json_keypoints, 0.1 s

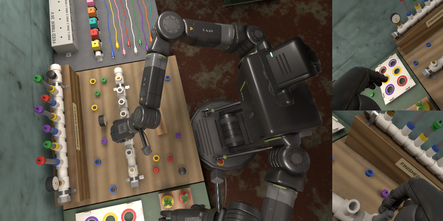R 594 27 112, 0 0 -100, 100 0 0, 7, tips 15 34 124, 24 55 126, 6 58 125, -11 43 56, -22 42 51. L 433 306 295, 0 0 -100, -100 0 0, 96, tips 15 12 123, 21 -106 124, 4 -106 125, -13 -107 122, -28 -104 102. Base. Camera 464 193 991, -6 -27 -96, -98 19 0
{"right": {"points": [594.0, 27.4, 231.6, 580.7, 27.4, 111.5, 607.9, 27.4, 111.6], "thumb": [15.0, 34.2, 124.1], "index": [23.7, 54.9, 125.8], "middle": [6.2, 58.0, 125.0], "ring": [-10.5, 42.5, 55.6], "little": [-22.1, 41.9, 50.9]}, "left": {"points": [433.5, 306.7, 414.5, 375.2, 306.4, 294.7, 491.2, 306.4, 294.4], "thumb": [15.1, 12.0, 123.1], "index": [21.1, -105.7, 124.2], "middle": [4.0, -106.2, 125.3], "ring": [-12.5, -106.9, 121.5], "little": [-28.1, -104.4, 102.2]}, "base": [0.0, 0.0, 0.000]}

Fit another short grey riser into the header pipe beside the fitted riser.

{"right": {"points": [593.8, 27.5, 225.4, 584.2, 27.5, 105.3, 604.2, 27.6, 105.4], "thumb": [16.4, 45.3, 121.0], "index": [22.5, 48.3, 123.4], "middle": [5.7, 52.2, 122.3], "ring": [-10.8, 42.8, 55.2], "little": [-21.4, 41.2, 51.2]}, "left": {"points": [433.1, 306.6, 414.6, 375.0, 306.3, 294.7, 491.0, 306.3, 294.6]}}
